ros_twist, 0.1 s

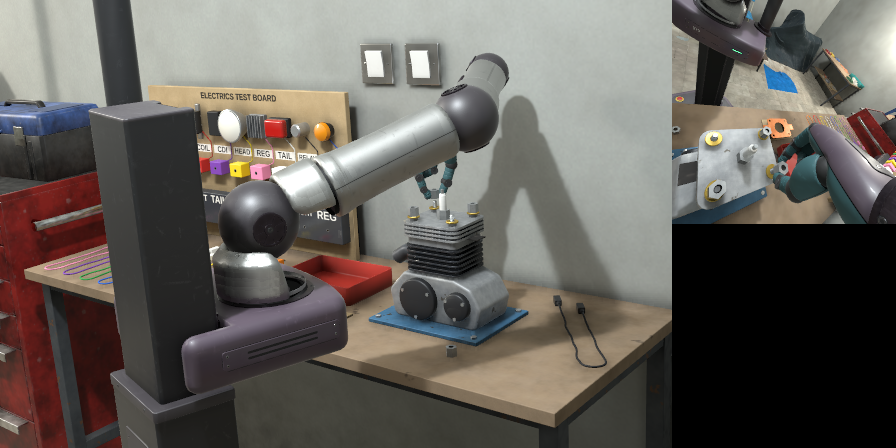R 533 205 1033, 0 -1 -100, -90 43 0, 5, tips 14 33 124, 16 59 125, 7 45 63, -10 43 56, -22 41 51. Base. Camera -523 -1169 1451, 50 82 -26, 84 -54 -7

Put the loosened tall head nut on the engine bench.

twist: {linear: {x: -0.137, y: -0.063, z: 0.102}, angular: {x: 0.00, y: 0.00, z: -0.79}}
gripper: {position: 0.000}
thumb: {thumb_x: 0.005, thumb_y: -0.011, thumb_z: 0.005}
index: {index_x: -0.001, index_y: 0.010, index_z: 0.005}
middle: {middle_x: 0.000, middle_y: 0.000, middle_z: 0.000}
ring: {ring_x: 0.000, ring_y: 0.000, ring_z: 0.000}
little: {little_x: 0.000, little_y: 0.000, little_z: 0.000}
cmd_vel: {linear: {x: 0.000, y: 0.000}, angular: {z: 0.00}}
